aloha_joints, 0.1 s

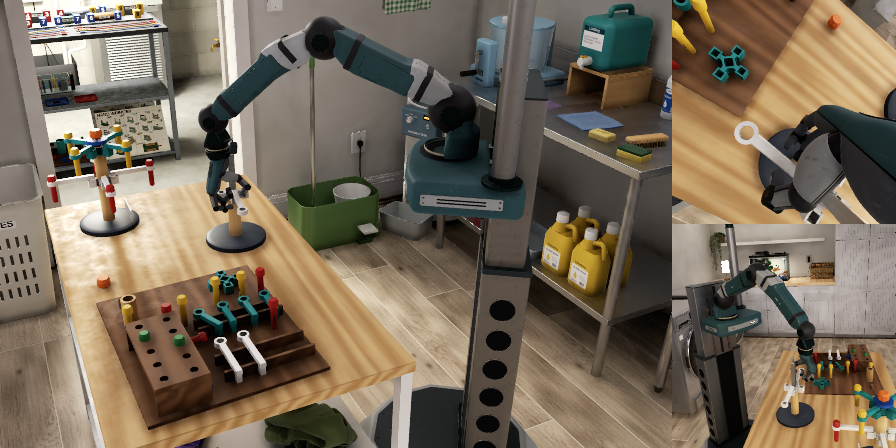R joints 1 57 76 51 -26, 597 -10 150, -60 -26 -76, 68 34 -65, 19, tips 17 23 107, 17 71 108, 7 44 74. Torso joints 778. Base. Camera 62 1657 978, 14 -88 -46, -99 -16 0
[0.015, 0.996, 1.321, 0.897, -0.458, 0.20, 0.017, 0.023, 0.107, 0.017, 0.071, 0.108, 0.007, 0.044, 0.074, 0.778, 0.000, 0.000, 0.000]

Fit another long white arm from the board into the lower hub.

[0.006, 0.996, 1.288, 0.931, -0.457, 0.19, 0.017, 0.024, 0.106, 0.016, 0.069, 0.107, 0.007, 0.044, 0.074, 0.778, 0.000, 0.000, 0.000]
